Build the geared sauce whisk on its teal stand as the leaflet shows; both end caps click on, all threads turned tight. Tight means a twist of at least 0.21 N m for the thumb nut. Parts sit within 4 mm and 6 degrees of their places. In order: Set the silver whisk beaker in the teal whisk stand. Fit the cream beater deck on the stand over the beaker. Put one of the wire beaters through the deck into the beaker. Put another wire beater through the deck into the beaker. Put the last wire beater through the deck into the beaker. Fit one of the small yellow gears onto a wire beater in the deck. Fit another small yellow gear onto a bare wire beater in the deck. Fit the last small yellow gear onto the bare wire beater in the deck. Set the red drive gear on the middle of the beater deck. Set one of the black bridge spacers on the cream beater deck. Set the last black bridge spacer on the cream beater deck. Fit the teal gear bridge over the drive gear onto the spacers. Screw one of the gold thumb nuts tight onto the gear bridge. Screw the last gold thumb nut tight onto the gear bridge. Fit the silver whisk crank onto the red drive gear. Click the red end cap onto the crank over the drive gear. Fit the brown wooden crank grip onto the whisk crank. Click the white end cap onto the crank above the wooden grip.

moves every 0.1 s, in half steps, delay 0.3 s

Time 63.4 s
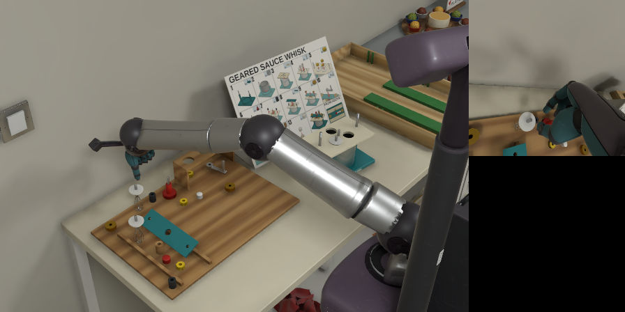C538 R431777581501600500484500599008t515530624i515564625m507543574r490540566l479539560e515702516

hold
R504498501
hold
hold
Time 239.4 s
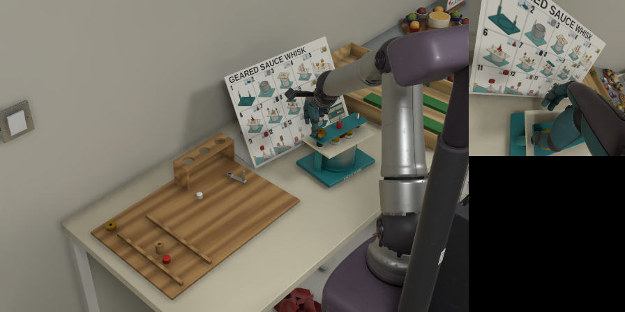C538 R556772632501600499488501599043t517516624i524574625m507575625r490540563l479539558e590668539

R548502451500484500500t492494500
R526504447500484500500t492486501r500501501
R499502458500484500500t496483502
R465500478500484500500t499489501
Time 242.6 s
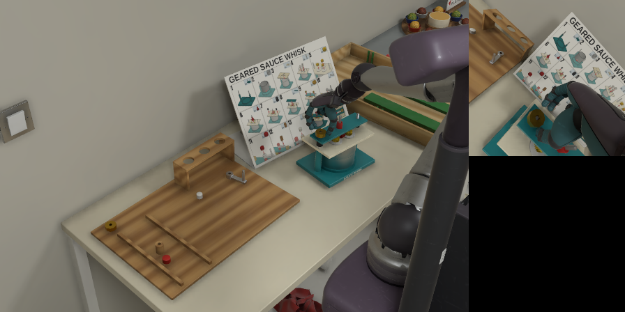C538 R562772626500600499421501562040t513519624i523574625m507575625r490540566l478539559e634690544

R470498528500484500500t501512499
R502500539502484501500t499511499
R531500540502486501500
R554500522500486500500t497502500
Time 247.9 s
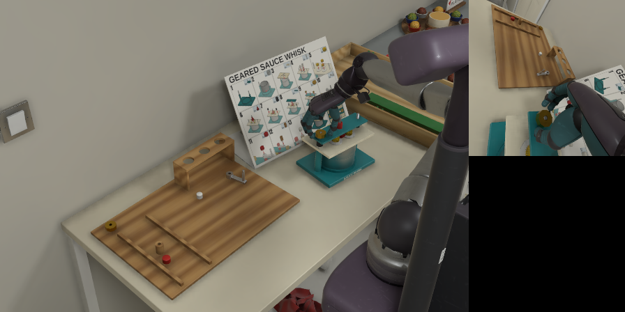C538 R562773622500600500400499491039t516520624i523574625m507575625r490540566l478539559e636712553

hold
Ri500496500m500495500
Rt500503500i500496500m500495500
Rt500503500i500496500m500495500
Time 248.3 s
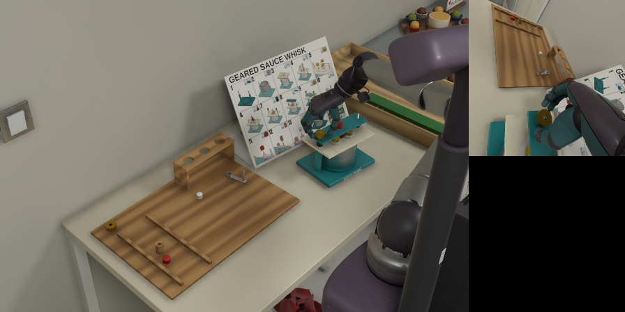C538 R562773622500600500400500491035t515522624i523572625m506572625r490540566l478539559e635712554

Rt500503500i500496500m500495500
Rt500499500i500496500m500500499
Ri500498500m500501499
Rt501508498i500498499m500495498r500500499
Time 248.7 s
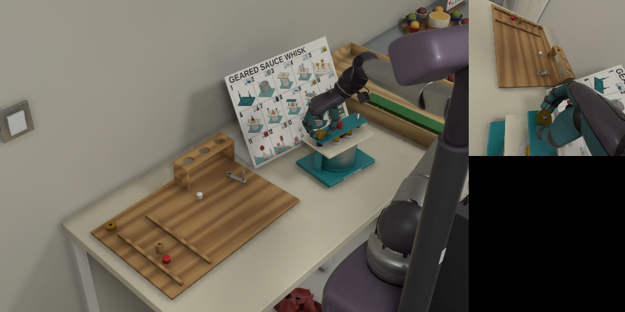C538 R562773622500600500400500491027t515525624i523567625m506567626r490540566l478539559e635712554

Rt502516496i499494498m500491497r500500497l501500497
R501498496500502500500t501515497m500492498
R501498496500516500500t501516496i499493498m500492497r500500497
R501498496500532500500r500500497l501501497
R501498496500548500500t502515496m499491497
R501498498500558500500t504516496i499492498r500500497l500501498
R501498498502562501500t505518495i499491498m499489496r500501497l500500498
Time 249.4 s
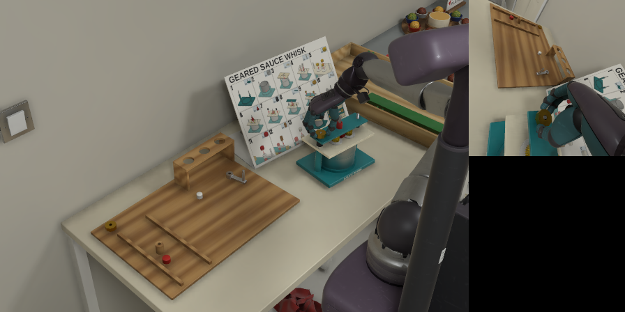C538 R562773622500600500400500494024t514527624i523565625m506566625r490540563l479539557e636711553

R501498498502564501500t505521494i498490497m500488496l500500498e504436463
R501498496502564501500t505522493r500501498l500501498
R499498496500564500500r500501498
R499498497500562500500l500501499
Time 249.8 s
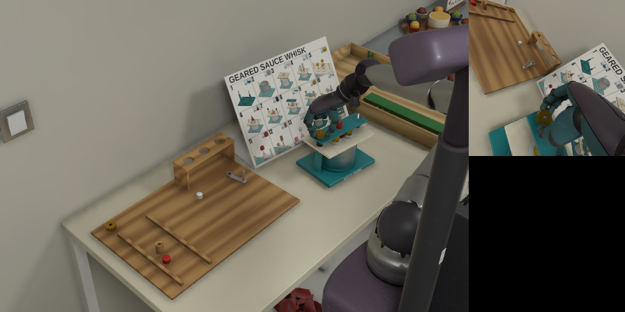C538 R562773622500600500404500527023t513527624i524565625m506565625r490540559l479540554e639703547

R499498497500562500500
R499498496500564500500t507521493m499488495r499501499l500501499
R499500496500564500500
R501500496501564498500
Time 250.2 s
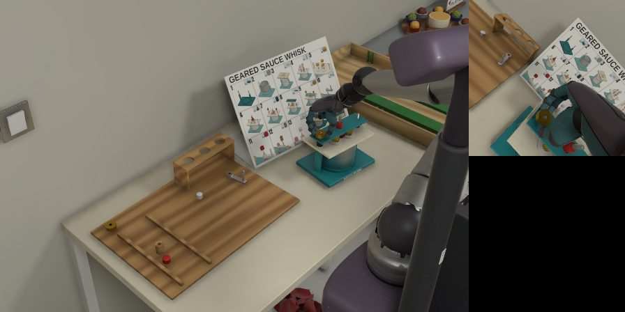C538 R562773622500600500422500563023t512527624i524565625m506565625r490542557l478541552e634688541

R501498498501562498500
R501498498500552500500
R501498498500538500500t510521494m500487495r500501500
R503498499500528500500
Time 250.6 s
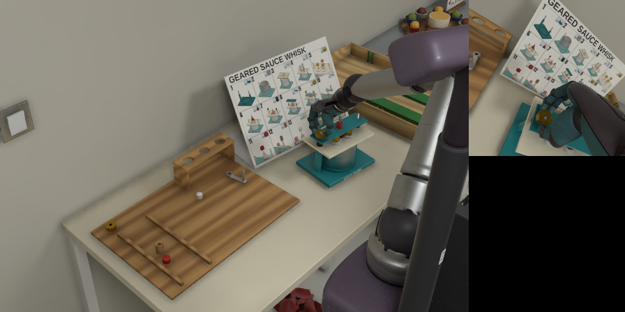C538 R562773622500600500453500588022t511528623i524565625m506566625r490542556l478542551e614671537

R503498497500524500500t513522493
R501498498500494500500
hold
hold
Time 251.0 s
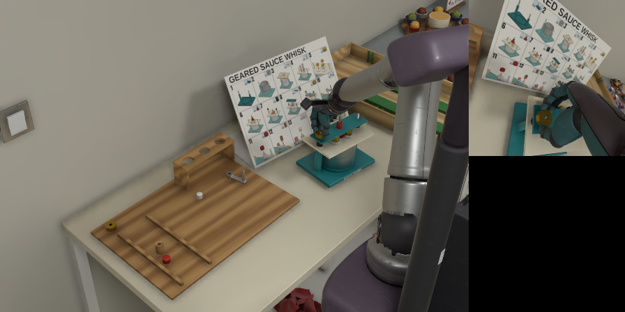C538 R562773622499600500478500597022t510527623i524564625m506566625r490543556l478542551e596664533

hold
hold
R499500497500510500500t512522493i498490497
R499500497500518500500
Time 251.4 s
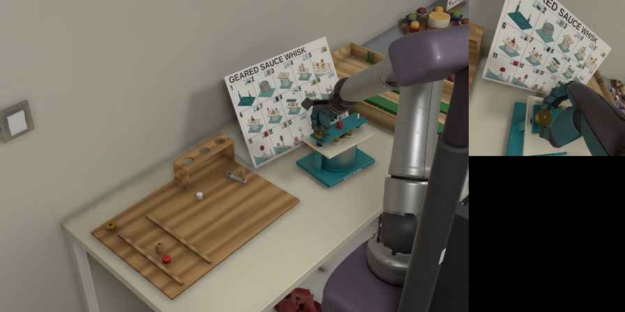C538 R562773622499600500474500597023t512527623i524565625m506565625r490543556l478542551e598664534

R499500496500522500500
R501498498500522500500
R501498498500518500500t514523493m499486494
R501500498500514500500
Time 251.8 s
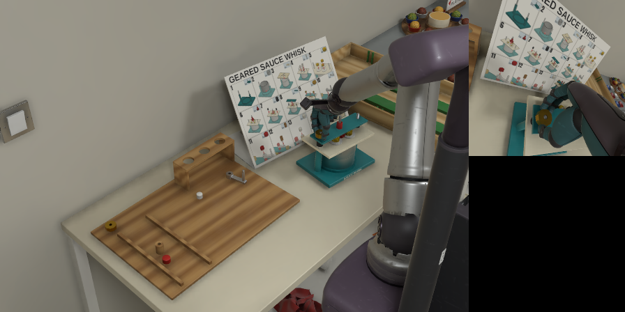C538 R562773622500600500479500598023t512527623i524564625m507566625r490543556l478542551e594663533

R503500497500510500500
R503498497500510500500t503520493
R503498497500510500500
R503498497500510500500
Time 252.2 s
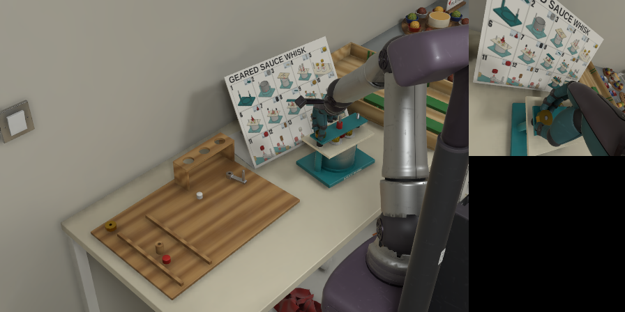C538 R562773622499600500489500599020t520529624i523563624m506565625r490543556l478542551e587662532

R503498497500512500500
R503498497500514500500t503519494i499492498
hold
hold
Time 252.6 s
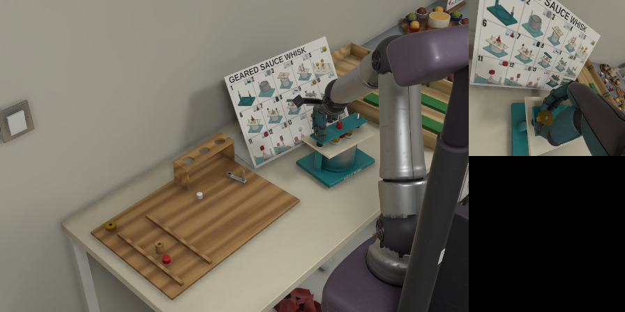C538 R562773622499600500494500600021t519529624i523563624m506566625r490543556l478542551e584662531

Rt503520494
hold
hold
Rt504528489i498489496m499481491
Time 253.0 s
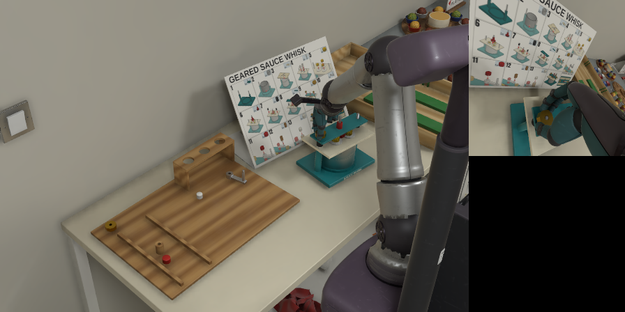C538 R562773622499600501500499600021t517529624i524563625m506566625r490543556l478542551e580662531

R505500497501504498500t504530488i498488496m499480491
R505500497501510498500m499480490
R505500497500518500500
R507500498498522499500
R507500498498524499500
R507500498500524500500
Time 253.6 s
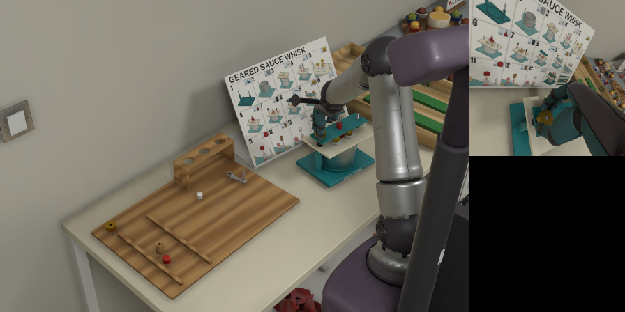C538 R561773622499600501503499600020t517529624i524562625m507566625r490543556l478542551e578662530

R508500496501524498500
R508500496501524498500
R509500497498524499500
R503498499500496500500t509530487i498490496m498477489
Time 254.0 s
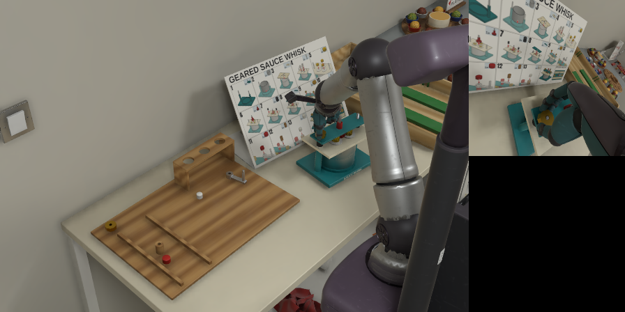C538 R561773622499600501516499599020t514529624i524562624m507567625r490543556l478542551e572662529

hold
hold
hold
R503498499500502500500
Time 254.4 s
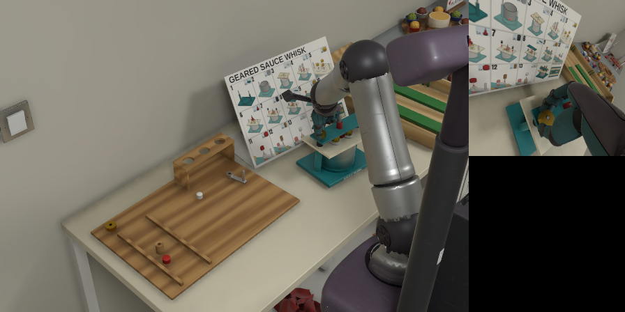C538 R561773622499600501521499598020t513529624i524561624m507568625r490543556l478542551e568663528

Rt507523492i498493498m498482493
Rt502508498i499498499m499494498
R503496499t500499500i500501500m500501500
Rt501497500i501503500m501503500
R503492497t501496500i500505500m501505500
R503478499t502490500i500511500m500509499r500498503l500498503
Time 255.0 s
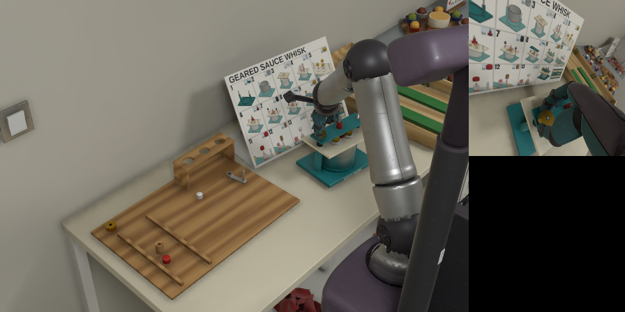C538 R561773622499600501519499598022t513528624i523562624m506568625r490543556l478542551e569663529

R499462497t501492501i500510501m500505500r500499503l500499503
R487440494t501495501i500506501m499501500r500498507l501498505
R473430487r500500504l501499503
R454440479t501501500r500500504l500500502
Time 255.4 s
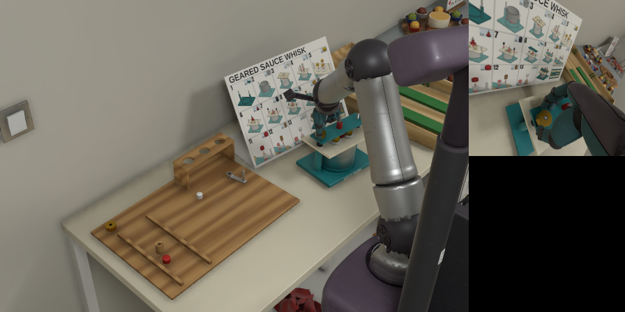C538 R561771622499600501520499598037t514521624i524571625m507576625r490542558l478541552e570662528

R442466472500496500500r500500502l500500502
R443488475500484500500r500500502
R449502477500470500500r500500502
R436514470500464500500l500500502
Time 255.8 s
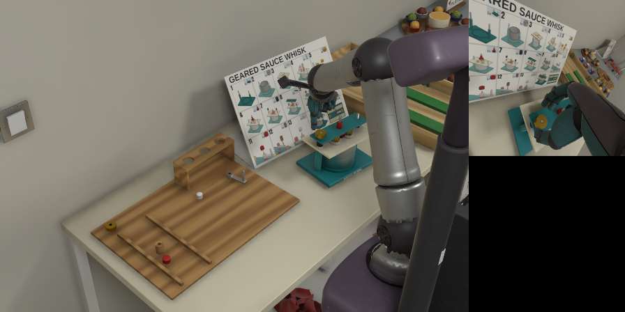C538 R555760620499600501520499598041t515518625i524575625m506575625r490541563l478540556e572658522

R412522460500462500500r500499501
R393528454500464500500l501500501
R388530450500464500500
R388530450500466500500
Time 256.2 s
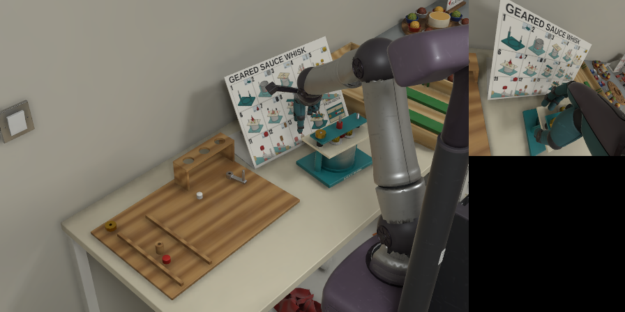C538 R544761615499600501502499600041t515519624i524575625m506575625r490541565l478540559e572657520

R388526450500466500500e475514513
R387528452500466500500l500499501e473516517
R389528453499466502500e471520518
R389528453499464502500
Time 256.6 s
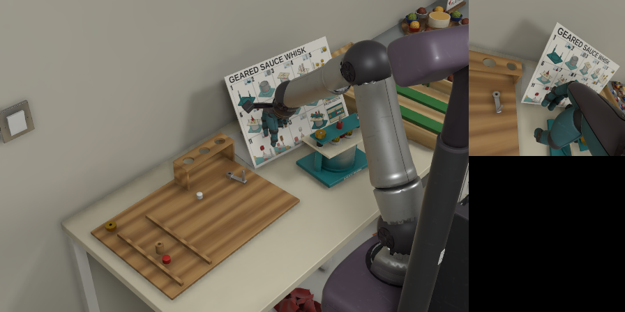C538 R520767606500600501476499597041t515519624i524575625m506575625r490540566l479540559e565659521

R390526451500464500500
R390528451500464500500
R388528450500466500500
R389528453499466502500
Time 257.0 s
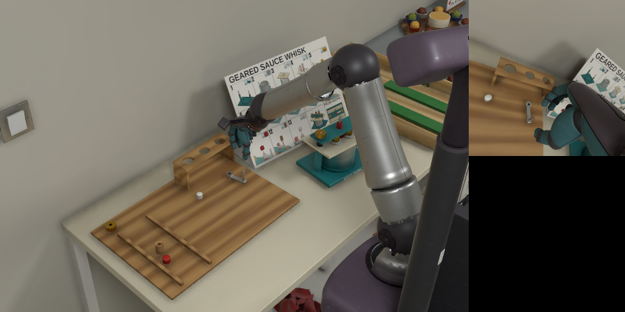C538 R501772599499600500458499591041t515519624i524575625m506575625r490540566l479539560e561662523

R389528453499466502500
R391528454500466500500
R390528451500466500500
R390528451500464500500
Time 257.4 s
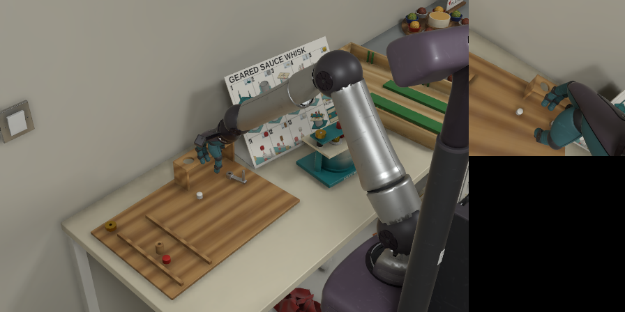C538 R480777590500600500439500579041t515519624i524575625m506575625r490540566l479539560e554668527

R389526453499464502500
R391526454499466502500
R389528453499466502500e458578537
R390528451501466503500e455588534
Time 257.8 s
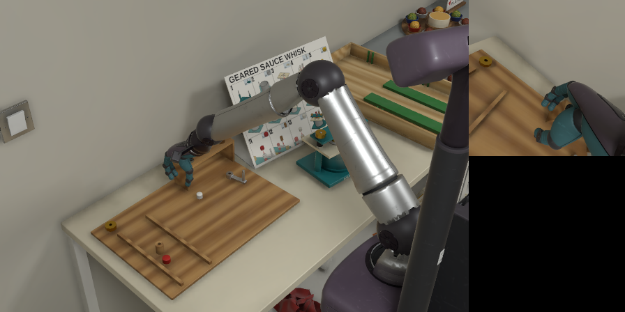C538 R456784581501600500421501561041t515519624i524575625m506575625r490540566l479539560e545680535

R391528454501466503500e451596528
R391526454500466500500
R395526455500466500500
R404526458499468502500
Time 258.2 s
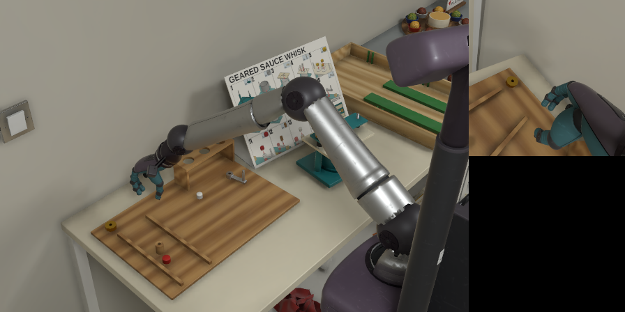C538 R438788573500600500410500545041t515519624i524575625m506575625r490540566l479539560e539691540

R421526465499472502500
R449528477
R475530487
R493522496501498503500
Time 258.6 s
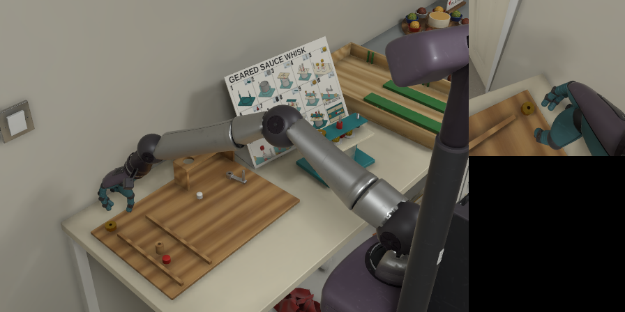C538 R418794566501600500403501525041t515519624i524575625m506575625r490540566l479539560e528710541

hold
hold
hold
hold
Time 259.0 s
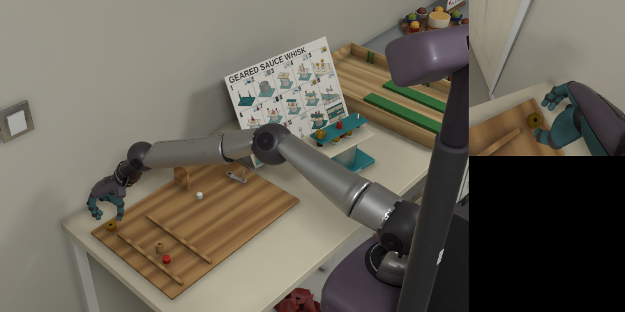C538 R413799563500600500402500519041t515519624i524575625m506575625r490540566l479539560e523721539

hold
R504498501
hold
hold
R504496499
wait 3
R504514495
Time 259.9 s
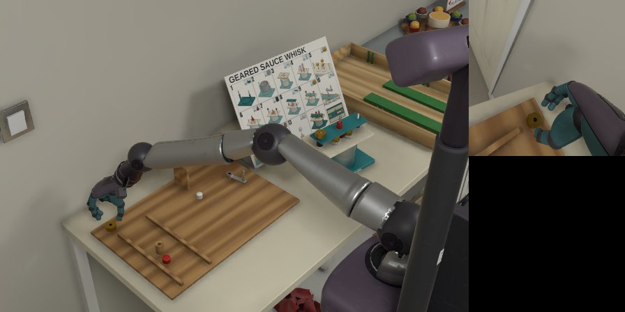C538 R413799564500600500402500519041t515519624i524575625m506575625r490540566l479539560e523721539

R506528489500498500500
R506540489
R504536495
R503524499
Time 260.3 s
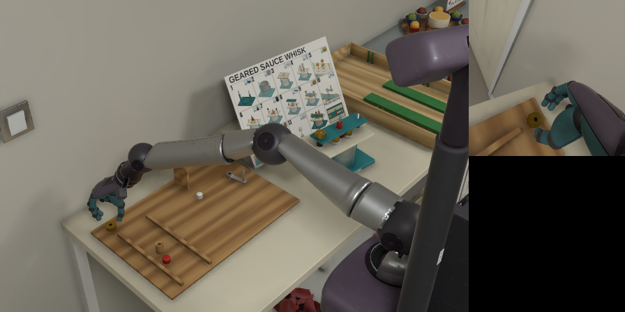C538 R413800563500600500402500519041t515519624i524575625m506575625r490540566l479539560e523721539

R503510499
hold
hold
Rt500505500i500495500m500495500
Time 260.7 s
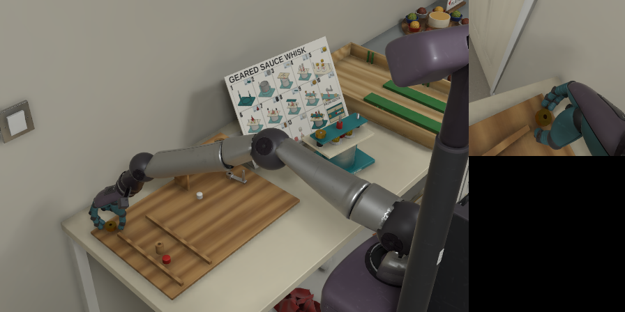C538 R413806562500600500402500518041t515519624i524575625m506575625r490540566l479539560e522724539

hold
Rt500505500i500495500m500495500
Rt500505500i500494500m500495500
Rt500504500i500495500m500495500
Rt500504500i500494500m500495500
